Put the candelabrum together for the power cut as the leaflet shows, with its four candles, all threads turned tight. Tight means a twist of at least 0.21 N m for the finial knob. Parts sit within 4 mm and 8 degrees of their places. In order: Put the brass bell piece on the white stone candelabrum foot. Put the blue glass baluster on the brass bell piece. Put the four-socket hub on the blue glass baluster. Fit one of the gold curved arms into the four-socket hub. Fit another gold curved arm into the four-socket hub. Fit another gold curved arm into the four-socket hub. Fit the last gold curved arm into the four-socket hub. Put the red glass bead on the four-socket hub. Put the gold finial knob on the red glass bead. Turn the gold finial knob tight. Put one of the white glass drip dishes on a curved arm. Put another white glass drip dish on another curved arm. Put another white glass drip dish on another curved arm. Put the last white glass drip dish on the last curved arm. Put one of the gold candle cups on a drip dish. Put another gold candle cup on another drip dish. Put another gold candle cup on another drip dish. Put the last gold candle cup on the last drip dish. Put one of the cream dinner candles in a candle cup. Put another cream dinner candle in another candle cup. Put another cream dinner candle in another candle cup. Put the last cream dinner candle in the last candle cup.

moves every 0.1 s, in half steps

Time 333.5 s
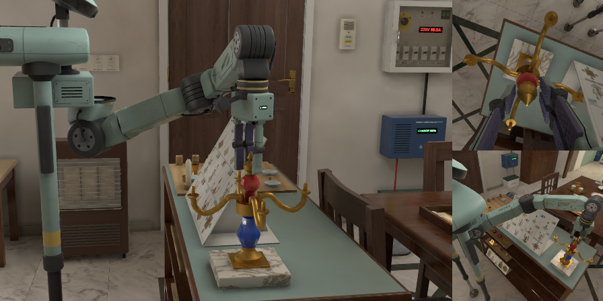C512 R512568535500600500451500587038e483540614

R500500500500398500500
R500500500500400500500
R500500500500398500500
R500500500500400500500
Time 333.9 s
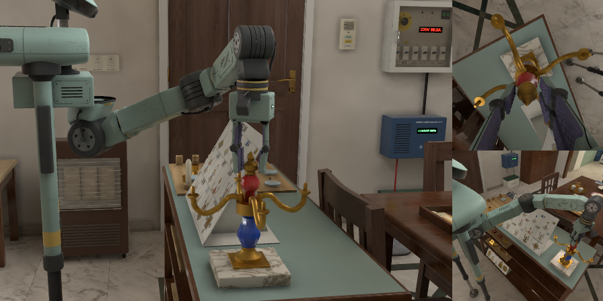C512 R512568535500600500402500520038e483539614

R500498500500398500500
R500500500500396500500
R500500500500400500500
R500500500500398500500
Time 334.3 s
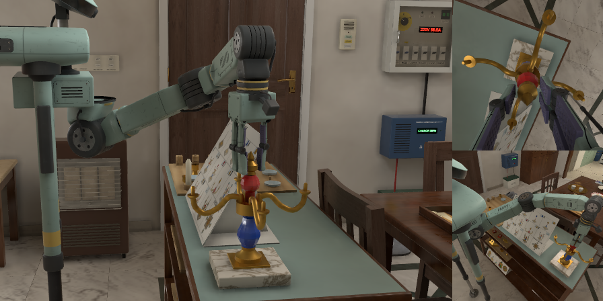C512 R512568535500600500416500445038e482537614

R500500500500398500500
R501500502500400500500
R501500502500398500500
R500500500500400500500
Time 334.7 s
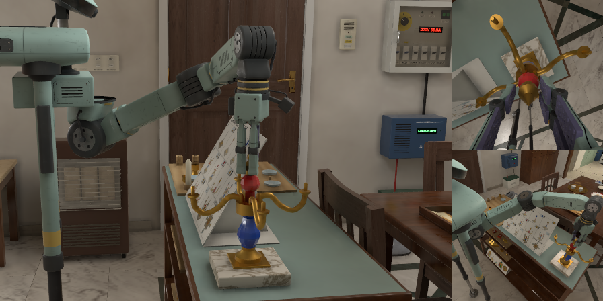C512 R512568535500600500478500402038e481535615

R500498500500398500500
R500498500500400500500
R500500500500398500500
R500500500500398500500
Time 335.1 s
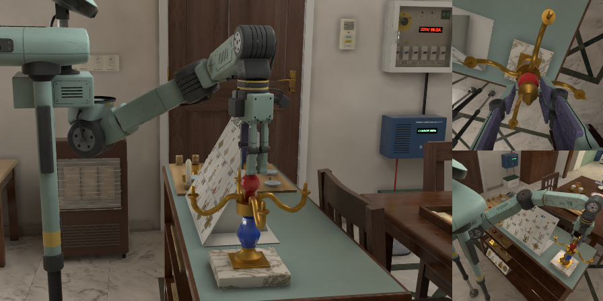C512 R512568535500600500545500411038e480533615

R500500500500400500500
R500500500500396500500
R500500500500406500500
R500500500500440500500
